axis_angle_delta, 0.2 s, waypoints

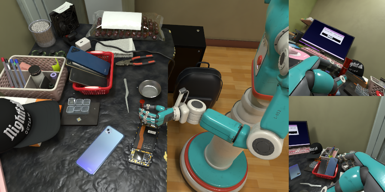R 422 -95 344, -5 79 -61, 99 10 5, 63, tips 10 -8 81, 14 69 82, 3 70 83, -8 70 80, -19 69 68. L 390 236 95, 99 -14 0, -14 -95 -26, 6, tips 12 -25 81, 13 -42 84, 2 -40 83, -9 -39 81, -14 -26 40. Camera 300 585 632, 15 -59 -80, -96 -27 2

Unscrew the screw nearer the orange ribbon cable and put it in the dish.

right position: 0.0 0.0 0.0; rotation: 0.15 -0.99 -0.06 0.1
left position: 0.1 -0.2 0.1; rotation: 0.00 0.01 1.00 15.5; gripper: 0.0; thumb: -0.1 -1.4 -0.6; index: 0.0 1.1 -0.3; middle: 0.0 0.5 -0.2; ring: 0.0 0.1 0.0; little: 0.1 0.0 0.0
